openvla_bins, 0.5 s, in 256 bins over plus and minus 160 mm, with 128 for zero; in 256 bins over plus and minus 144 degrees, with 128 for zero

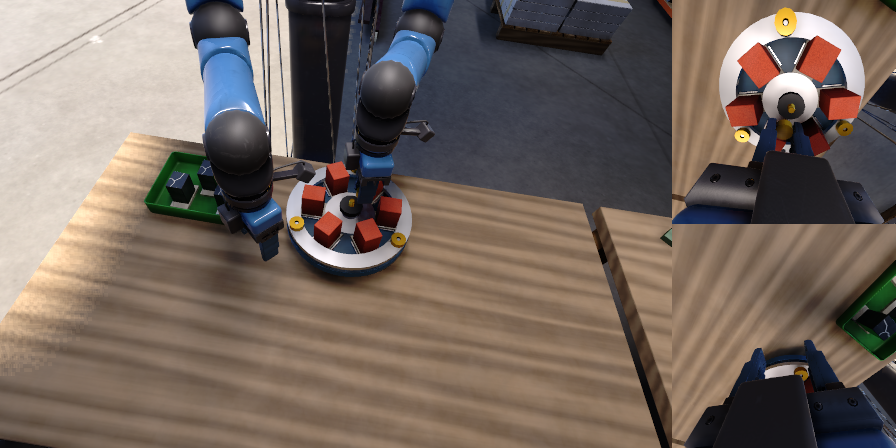R -132 25 597, -7 54 84, -63 -67 38, 56. L 53 -63 664, -8 54 84, -12 -84 53, 23. Base. Camera 673, 8 -55 -83

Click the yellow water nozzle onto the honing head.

115 136 124 128 126 124 153 117 128 137 127 131 132 35 128 128 128
